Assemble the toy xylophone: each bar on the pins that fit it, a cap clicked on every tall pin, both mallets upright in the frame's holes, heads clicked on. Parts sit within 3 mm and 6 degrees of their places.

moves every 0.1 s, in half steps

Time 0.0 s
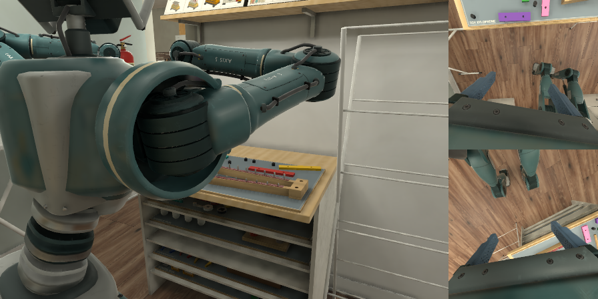C517 R478553436500600500428500570110e542509398 L413552494501600499572499430110e344490464

hold
hold
L503500503502502500500
L506502509505504497500
L509504514507508494500e500500500
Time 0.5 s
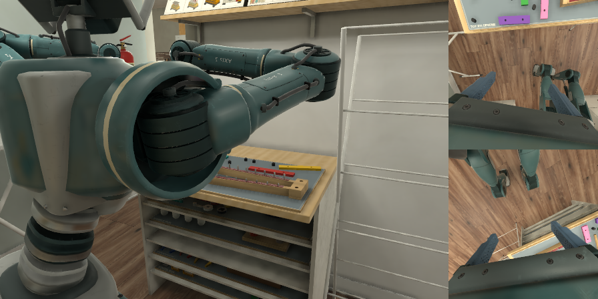C517 R478553436500600500428500570110e542509398 L414552496502600502570500429110e343490464

L515504521510512491500e502498500
L521504528514514491500
L524504531516518490500e500502502
L529502534520522487500e500498500
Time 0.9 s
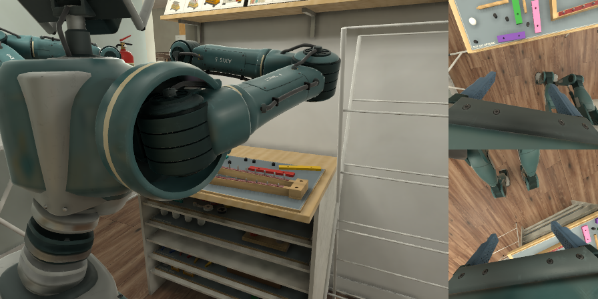C517 R478553436500600500428500570110e542509398 L418553502510599512561503421110e344491465

L532500540524526486500e500500500
L537498545527530485500e498502500
L540494546531534484500e498504500
L546488547536538486500e499502502
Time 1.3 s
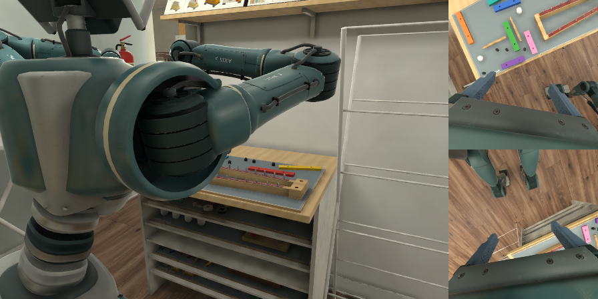C517 R478553437500600500428500570110e542509398 L426552512526592529541517410110e344491465

L549482544540542485500e500502502
L553478543544546486500e500504502
L556472538548548487500e500504502
L559466532551552488500e500504502
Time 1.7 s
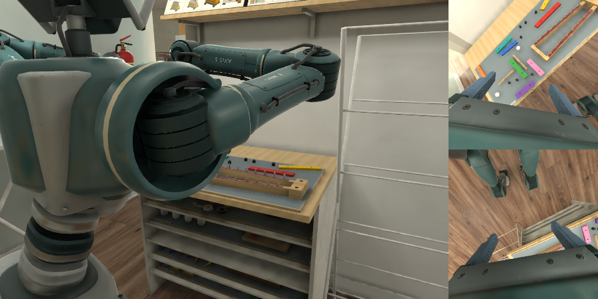C517 R478553436500600500428500570110e542509398 L438547521547576545512545411110e344492466

L561460523555556489500e499504502
L564456512561558490500e501504504
L563454496564560491500e501504504
L561452482566564491500e501504504
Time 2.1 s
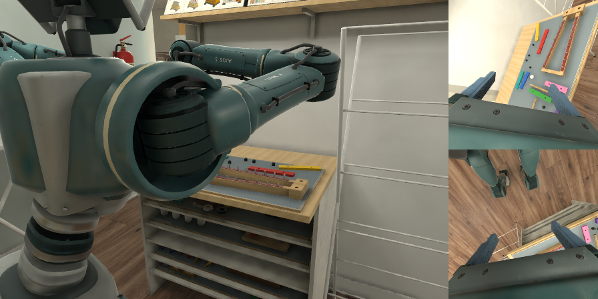C517 R478553436500600500428500570110e541509398 L452537522573550547481580443110e344493467

L558452466568564490500e499504504
L552456449571564490500e499506504
L546460432575566489500e499508504
L536464416575568487500e499508504
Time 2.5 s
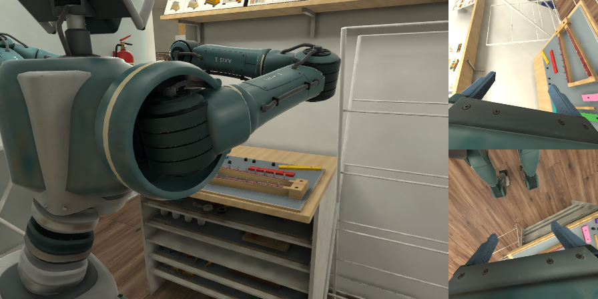C517 R478553436500600500428500570110e542509398 L463528510594523524475597507110e344494468

L526470400578570484500e501508506
L512482384584574482500e500512508
L497496382588574480500e496518511
L484510389586570480500e499522515
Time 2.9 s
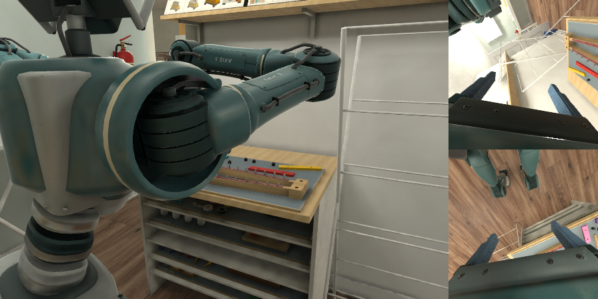C517 R478553436500600500428500570110e542509398 L465525486598508479509571570110e344496470

L477524403584564482500e499526515
L473536420580558483500e500530516
L470546433576556484500e502532518
L465556445574556485500e502532518
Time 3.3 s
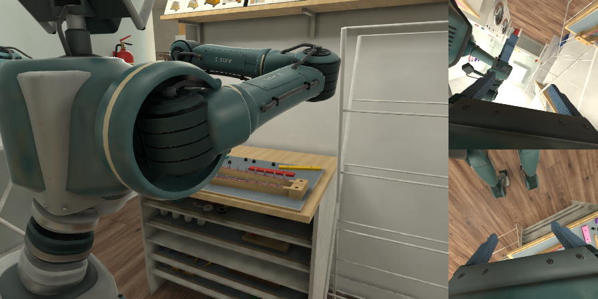C517 R478553436500600500428500570110e542509398 L459534468582520447550518585110e344503473

L462562460571554488500e504530518
L458568471569554488500e504530518
L457572483568554490500e506528517
L456574496564552493500e506528515
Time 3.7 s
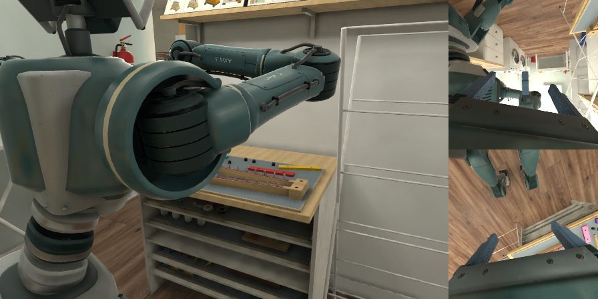C517 R478553436500600500428500570110e542509398 L449549462560547435580474554110e345509477

L457574508562552494500e506530515
L459570520559548497500e505526513
L460568530555548499500
L462560538552546502500
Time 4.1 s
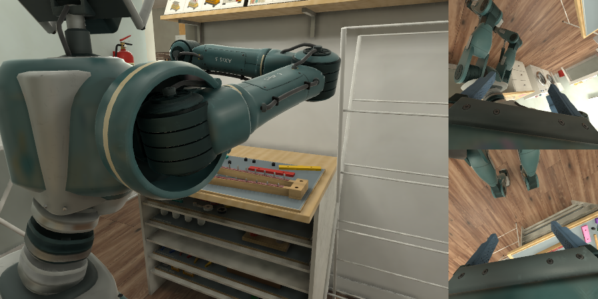C517 R478553436500600500428500570110e542509398 L440564467537573442591458506110e346515480

L465554545550542503500
L471548550546538504500
L473542551543536507500
L475532553541534507500
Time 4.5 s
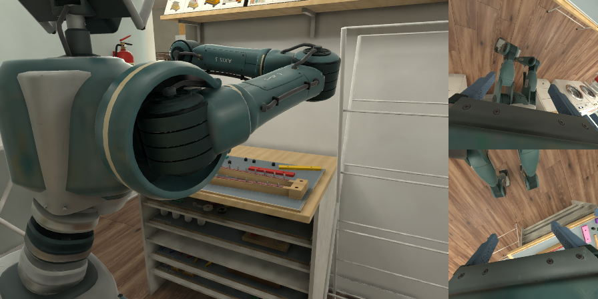C517 R478553436500600500428500570110e542509398 L434574478520590462588466466110e349519482

L479526552537530508500
L481520550533526509500
L483516549531524509500
L486512546527520508500
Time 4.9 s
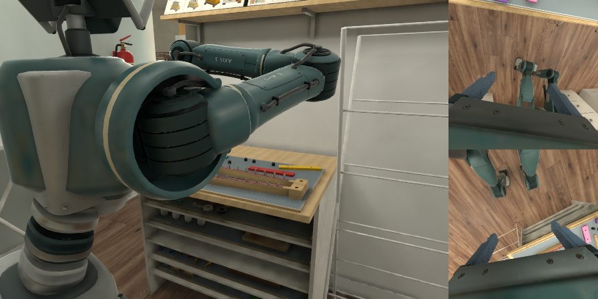C517 R478553436500600500428500570110e542509398 L429579489508598482580483442110e350522484

L489508540523518509500
L492504535520514508500
L493502530518512506500
L493502524514510505500
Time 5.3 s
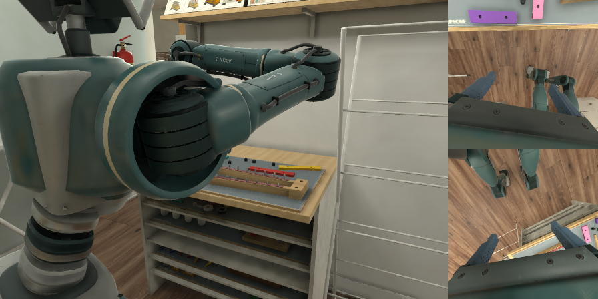C517 R478553436500600500428500570110e542509398 L427580496502600496574496432110e352525486

L496500517509506504500
L496500511507504503500
L499500506504502501500
hold
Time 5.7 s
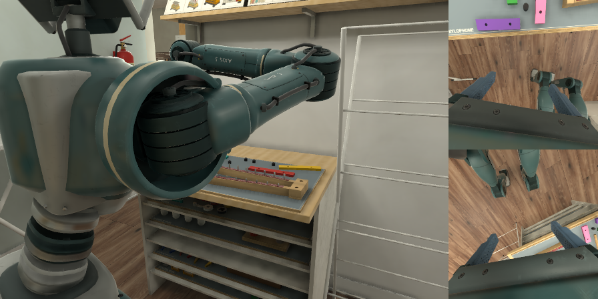C517 R478553436500600500428500570110e542509398 L427580499500600500572500430110e352525486

L500500500
hold
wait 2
B503503502
B508508505
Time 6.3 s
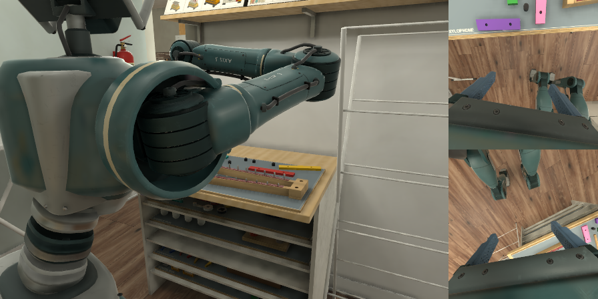C517 R478553437500600500428500570110e541509399 L427579499500600500572500431110e352525486

B513513509
B517518512
B521522515
B525525517
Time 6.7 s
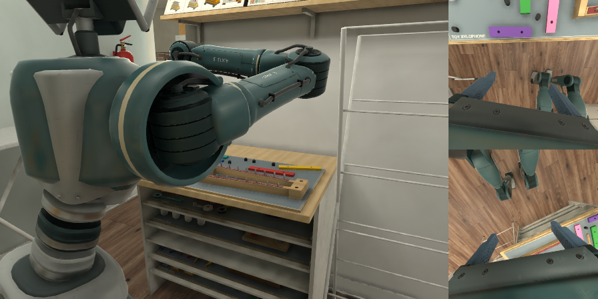C517 R475553449500600500426500567110e540509413 L422579509500600500574500433110e348525494

B528529519
B531532522
B532534523
B534536524
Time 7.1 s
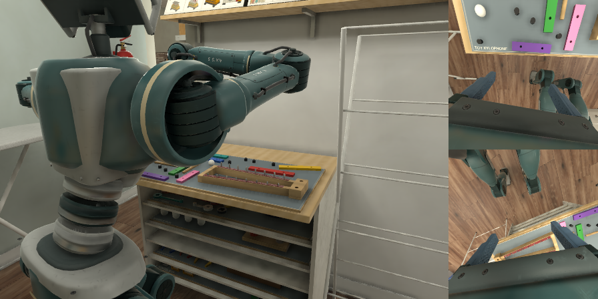C517 R470553470500600500422500562110e537509439 L413580527500600500579500438110e340525507

B535537525
B536538526
B536538526
B535536525
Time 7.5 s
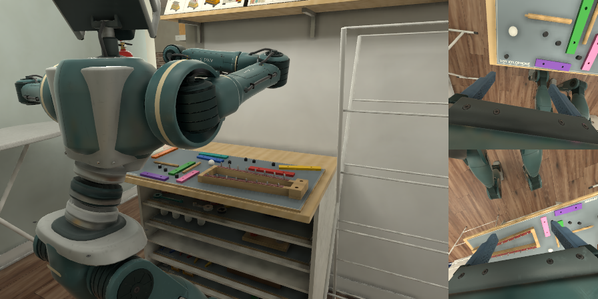C517 R461553496500600500417500556110e531509470 L400580548500600500583500445110e329525522

B533534523
B532533522
B529530520
B526527519
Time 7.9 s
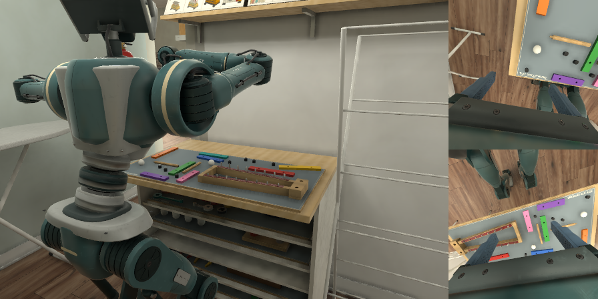C517 R452553518500600500413500550110e524509496 L388580565500600500587500450110e318525535

B522523516
B519519513
B515515509
B510510507
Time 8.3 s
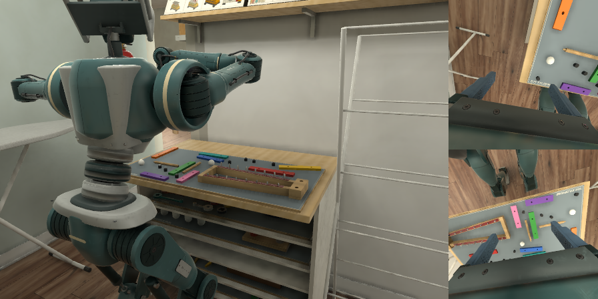C517 R446553530500600500411500546110e518509512 L380580575500600500589500454110e312525542

B505505504
hold
hold
hold
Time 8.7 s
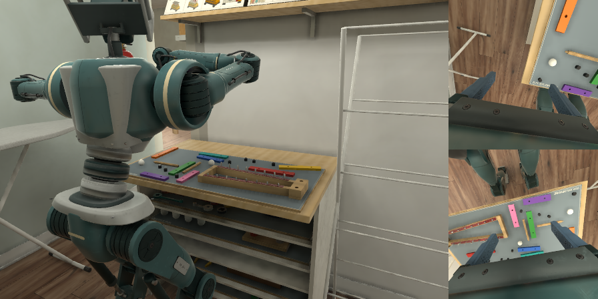C517 R445553532500600500411500546110e517509514 L379580576500600500589500455110e311525543

hold
R501512506500500500460 L500500500500500500460
R503526512500500500460 L500500500500500500460
R507550523500500500460 L500500500500500500460
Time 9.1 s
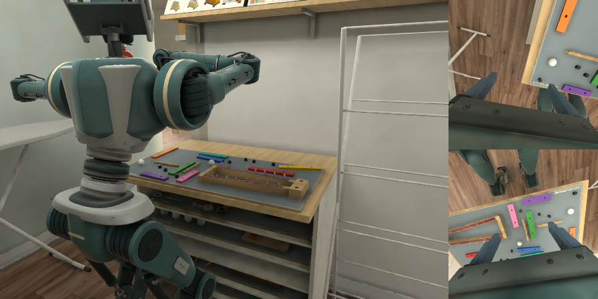C517 R446555533500600500411500546095e518511514 L379580576500600500589500455100e311525543

R510574533500500500460 L500500500500500500460
R510598545500500500460 L500500500500500500460
R512612551500500500460 L500500500500500500460
R514616552500500500467 L500500500500500500467
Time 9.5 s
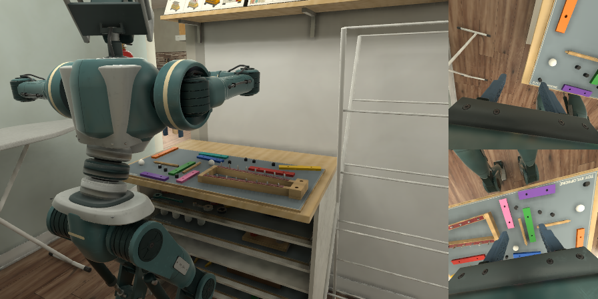C517 R448576543500600500411500546059e518522516 L379580577500600500589500455064e311525543

R514616552
R513606546
R511586537
R505558523
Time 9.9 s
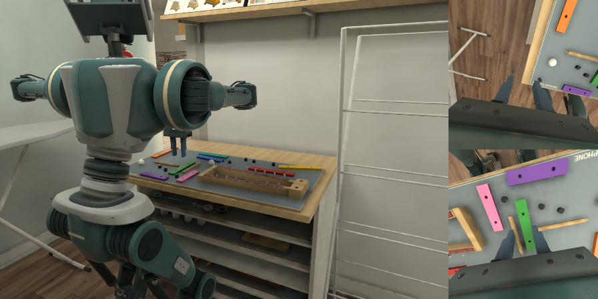C517 R450598553500600499411501546035e515534516 L379580577500600500589500455040e311525543

R503534514
R501514506
hold
R500500500
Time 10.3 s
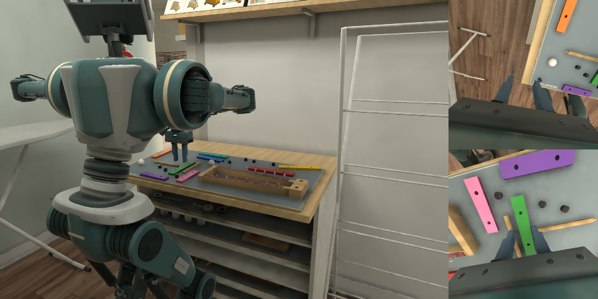C517 R451603554500600500411500546035e514536516 L379580576500600500589500455040e311525543

hold
hold
R498508500
R498516500502500500500
R498528500
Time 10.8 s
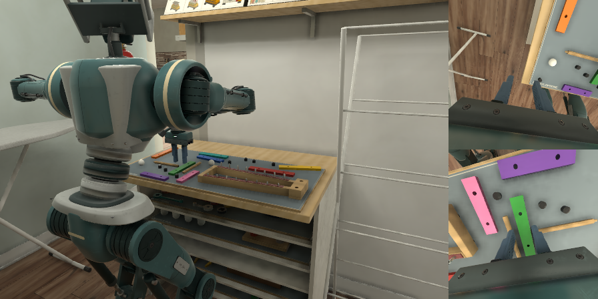C517 R450605554500600500411500546035e514537516 L379580576500600500589500455040e311525543

R498534500501502498500
R498528500
R498520500500500500483
hold
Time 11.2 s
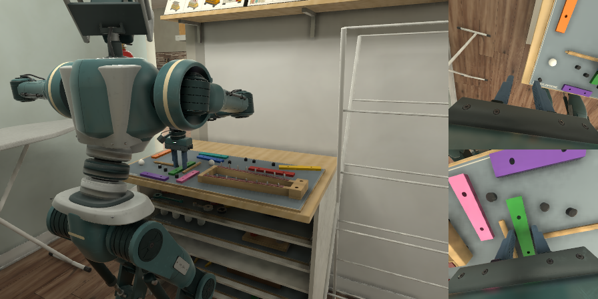C517 R450611554501600501412501547034e513540516 L379580576500600500589500455040e311525543

hold
R500500500
R500498500
R502488500
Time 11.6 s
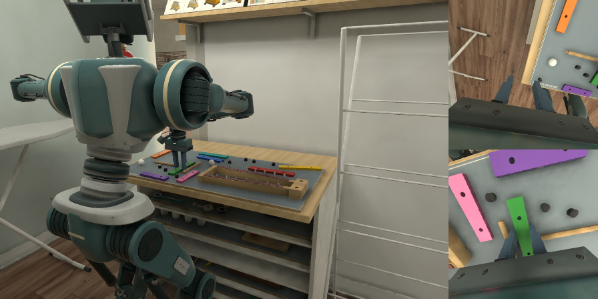C517 R450611554501600501411501547027e513540516 L379580576500600500589500455040e311525543

R505474497
R519462485
R541454472
R567454454
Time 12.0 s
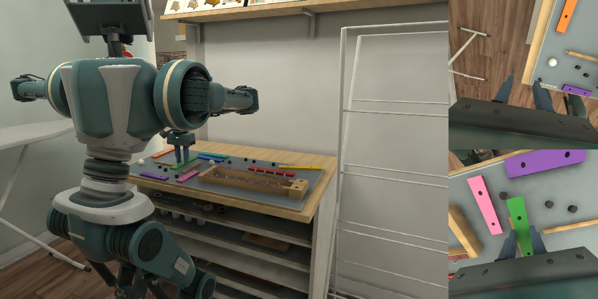C517 R455603551501600501412500547027e519536514 L379580577500600500589500455040e311525543

R588462438 L500500500
R599470432
R603474429
R604480426
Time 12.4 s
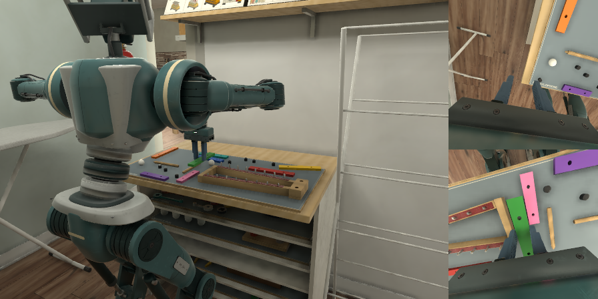C517 R476596537501600502412500547027e539530497 L379580577500600500589500455040e311525543

R608484426498500500500
R606490426
R604496428
R590502436
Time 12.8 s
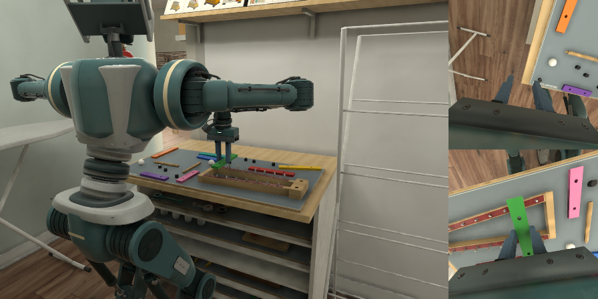C517 R499594521500600501412500547027e553527469 L379580577500600500589500455040e311525543

R573506450
R550512466
R528514481
R512508491
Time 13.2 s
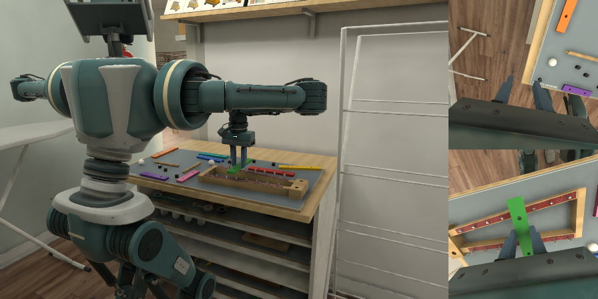C517 R511596513501600501411500546027e556528454 L379580576500600500589500455040e311525543

Re501494496
R500500500
hold
hold
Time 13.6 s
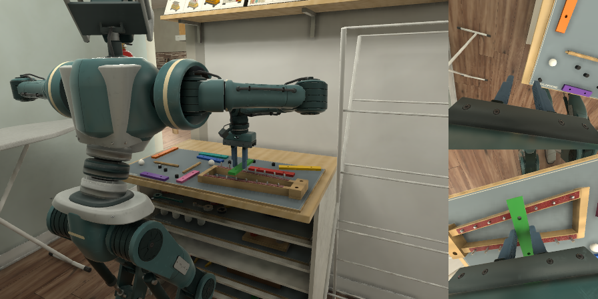C517 R511596513501600501411500547027e556527454 L379580577500600500589500455040e311525543

hold
R500502500
R500508500
R502510500
R502510501
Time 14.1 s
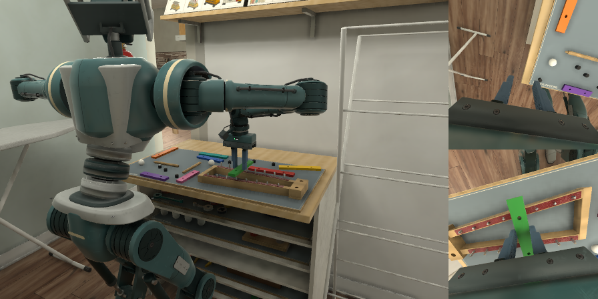C517 R511598513501600501411500547027e556527454 L379580577500600500589500455040e311525543

R500512502
R500512500
R500510498
R500510500500500502500
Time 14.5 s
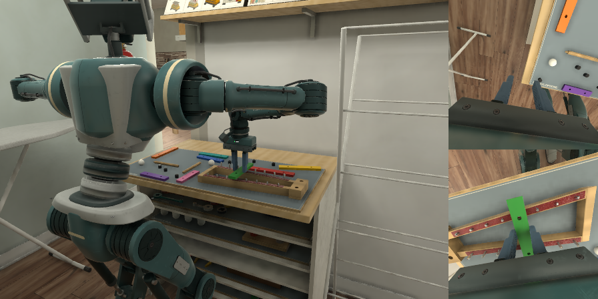C517 R511600513501600501411500547027e555528454 L379580577500600500589500455040e311525543

R500512500
R500512500
R500510500
R500510500
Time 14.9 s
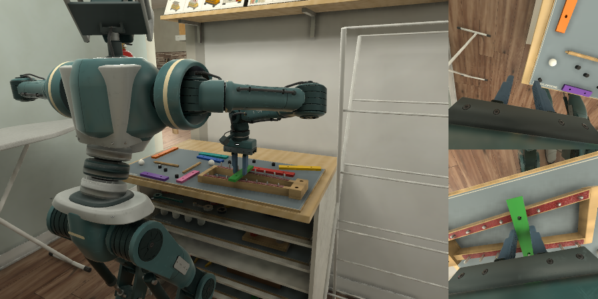C517 R512602513500600501412500547027e555529454 L379580577500600500589500455040e311525543

R500510500
hold
hold
R500502500500500500510
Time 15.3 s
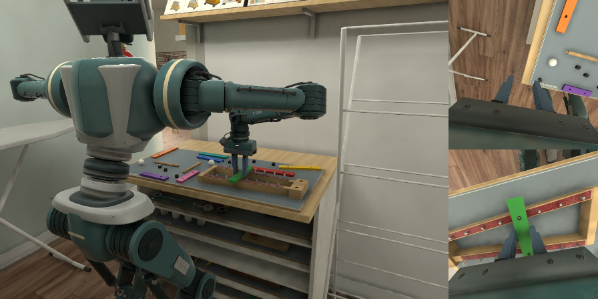C517 R512603513500600501412500547027e555530455 L378580577500600500589500455040e311525543

R500502500500500500508
R500500500
hold
R500498500
R500490500 L508502506
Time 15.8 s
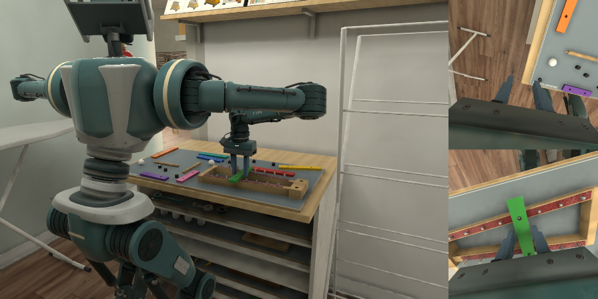C517 R512603513500600501412500547035e555530455 L379580577500600500589500455040e311525543

R499478502500502500505 L518506514
R492472520500512500500 L533514529
R483472541500526500500 L549520544
R472478566500542500500 L567530560
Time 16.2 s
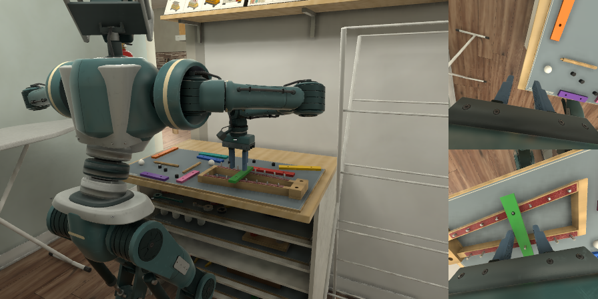C517 R510598518500600501416500555040e555528459 L386582583500600500589500455040e318537550

R465484586498556500500e480496599 L582536571
R458492602498566500500e469498612 L589538574e597552562
R456496609500572500500 L589540576e595526556
R454500611502574500500 L588540576e597524545
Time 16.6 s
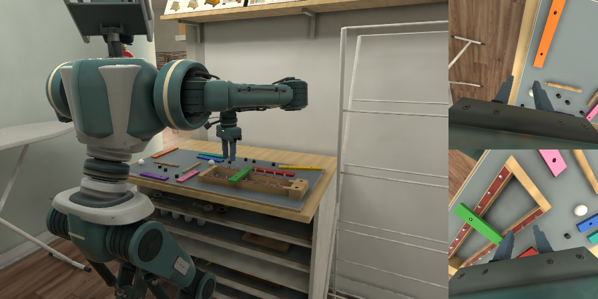C517 R500595539500600500452500588040e548529482 L405591598499600499589500454040e339550564

R454504611502574500500 L585542573501500498500
R453508616502576500500 L575542565
R453510614502574500500 L557538550
R454512609502572500500 L536530533
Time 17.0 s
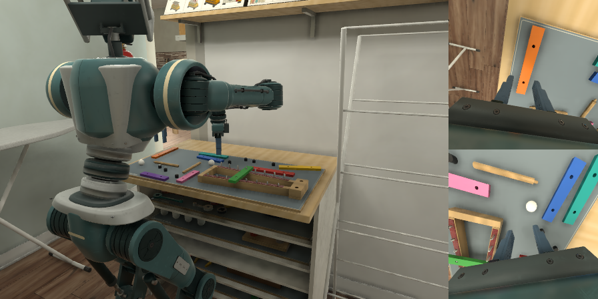C517 R489597564500600499507501600040e533532504 L421600612500600499589500454040e358554571

R458514602502570500500 L519522520
R465516588504560499500 L508512508
R471520570504546499500 L502504501
R482520547504530499500
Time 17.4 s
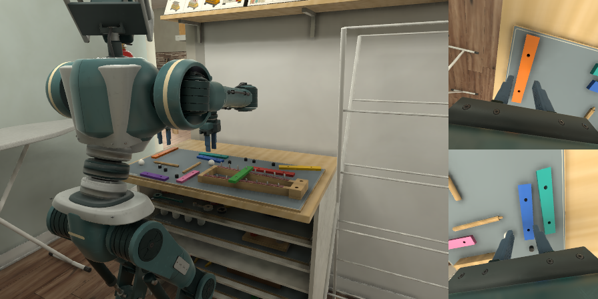C517 R481600583500600499550500587040e514535517 L423603614500600500589500454040e361554571

R492516528502516500500
R501510512502506500500
R500504502502502500500
R502502500
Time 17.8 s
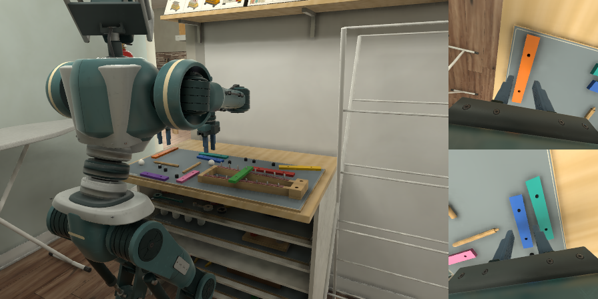C517 R479602586500600500557500582040e510536518 L423603614500600500589500454040e361554571

hold
hold
hold
R500508500
R500518500
